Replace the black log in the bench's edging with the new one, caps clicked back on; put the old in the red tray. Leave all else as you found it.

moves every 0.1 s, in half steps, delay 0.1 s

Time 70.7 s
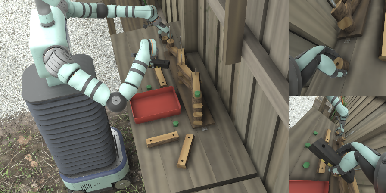C546 R474799592500600500519499598037t513512605i521561605m506562605e430782516 L491837697500600500408500540032t513488604i520442605m505442605e397786714

R486556409498464500500e458520458
R486554409500464500500e459516464
R487554413500466500500e464514469
R489552425498470500500e473512479
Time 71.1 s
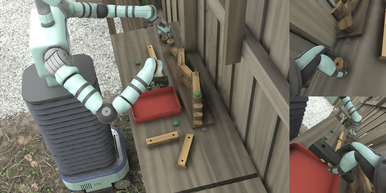C546 R472811573501600501492499600037t513512605i521561605m506562605e420786507 L491837697500600500408500540032t513488604i520442605m505442605e397786714

R489550441498474500500
R493546461498484500500
R495540479
R496522493
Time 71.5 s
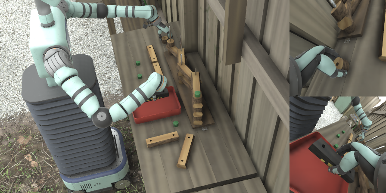C546 R471822563500600500480500598037t513512605i521561605m506562605e416789506 L491837697500600500408500540032t513488604i520442605m505442605e398786714

R496506499
hold
Rt504530492m499486496
hold
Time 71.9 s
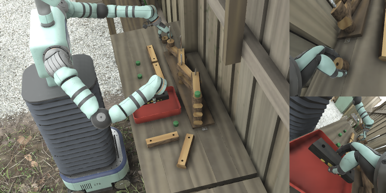C546 R470823563500600500480500598037t513512605i521562605m506562605e415789506 L491837697500600500408500540032t513488604i520442605m505442605e398786714

hold
hold
hold
R499496504
hold
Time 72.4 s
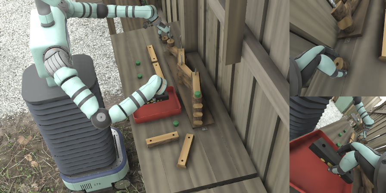C546 R471823563500600500480500598037t514511605i521562605m506562605e416789506 L491837697500600500408500540032t513488604i520442605m505442605e398786714

hold
hold
R500518500t502527493i498486496m499488496
R500538502t502525495i498487497m499489497
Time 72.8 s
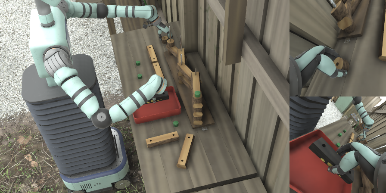C546 R471825564500600500480500598038t514511605i520562605m506562605e416790507 L491837697500600500408500540032t513488604i520442605m505442605e398786714

R500544502t502523495i498488497m499490497
R498542500t502522495m499491497
R498532500t501521496i499489498 Lm500512495
R498522500
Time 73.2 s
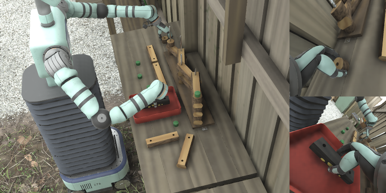C546 R471834564500600500480500598038t514511605i520562605m505562605e414795509 L491837697500600500408500540032t513488604i520442605m505442605e398786714

R498510498t501520497m500492498
hold
Rt500519497
Ri499490498
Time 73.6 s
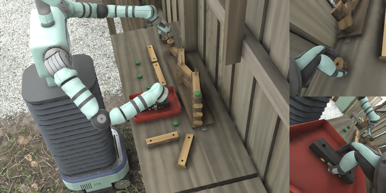C546 R471836564500600500480500598038t514511605i520562606m505562605e414796510 L491837697500600500408500540032t513488604i520443605m505443605e398786714

Rt500515498i499492499m500494499
Rt501505500i500497500m500498500
Rt501499500i500501500m500501500
R498496500t501499500i500501500
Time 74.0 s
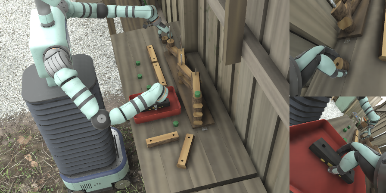C546 R471836564500600500480500598040t513509605i520563606m505563606e414796510 L491837697500600500408500540032t513488604i520443605m505443605e398786714

Rt500499500i500502500m500502500
Rt500498500i500502500m500502500
Rt500495500i500507500m500507500
R498496500t500492499i500512499m500512499
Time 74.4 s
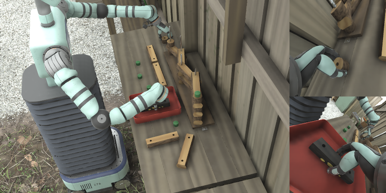C546 R471836564500600500480500598047t514507605i520566606m505566606e414796510 L491837697500600500408500540032t513488604i520443605m505443605e398786714

R498492500t499491499i500513499m500513499
R496470501t499495500
R498444498i500504500m500504500
R499424494e515468484
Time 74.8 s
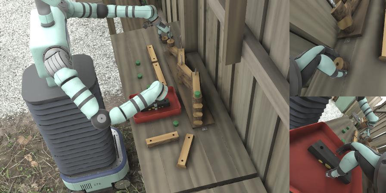C546 R471830564500600500480500598067t513499604i520579605m505578605e415792508 L491837697500600500408500540032t513488604i520443605m505443605e398786714

R499414486t500501500
R503428456
R505452423
R509476404
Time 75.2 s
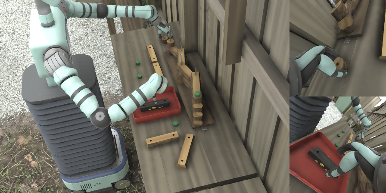C546 R472815554500600500480500598066t513500605i520579605m505579605e415783501 L491837697500600500408500540032t513488604i520443605m505443605e398786714

R509492395
R509498393
R509498393e493482485
R508498396
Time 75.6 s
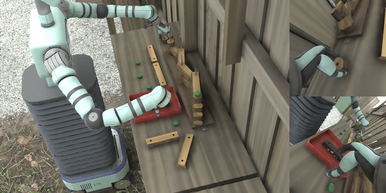C546 R475815531500600501480499598066t513500604i520579605m505579605e411778495 L491837697500600500408500540032t513488604i520443605m505443605e398786714

R508502398
R507514412
R505528431
R501540459
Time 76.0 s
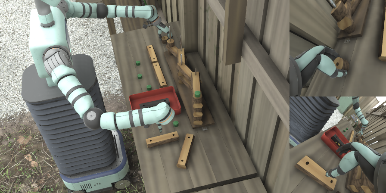C546 R477818511500600501480499598066t513500604i520579605m505579605e412775494 L491837697500600500408500540032t513488604i520443605m505443605e398786714

R500540482
R499524496
hold
R497498503
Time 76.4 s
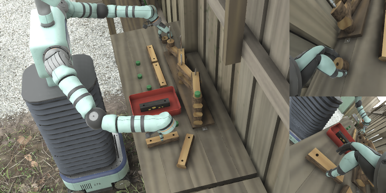C546 R477824508500600500480500598066t513500604i520579605m505579605e413778496 L491837697500600500408500540032t513488604i520443605m505443605e398786714

hold
hold
R504514501500496500500t500503500i500497500m500497500
R512530499500494500500t500505500i500495500m500495500
R511536502t500505500i500495500m500495500
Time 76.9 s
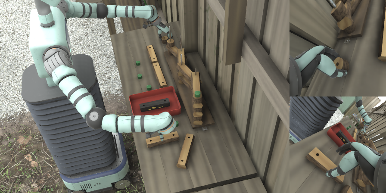C546 R478827508500600500478500598063t513501604i520577605m505577605e416779499 L490837697500600500408500540032t513488604i520443605m505443605e398786714

R502538502t500505500i500495500m500495500
R498534500t500505500i500495500m500495500
R496528501t500505500i500495500m500495500
R497516503t500504500i500495500m500495500
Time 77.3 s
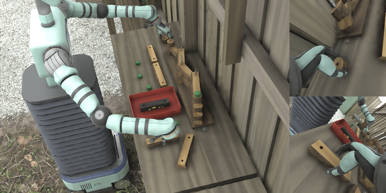C546 R479836508500600500477500597051t513507605i520571605m505571605e418782503 L491837697500600500408500540032t513488604i520443605m505443605e397786714

Rt500504500i500495500m500495500
Rt500504500i500495500m500495500
Rt500499500i500495500m500495500
Ri500495500m500498500
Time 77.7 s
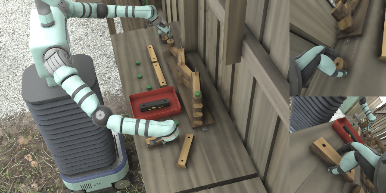C546 R479837508500600500477500597041t513511605i520565605m505565605e418782503 L491837697500600500408500540032t513488604i520443605m505443605e398786714

Rt500506500i500498500
Rt501515498i499497499m500496498
Rt501520497i499495499m500493498
Rt501517497
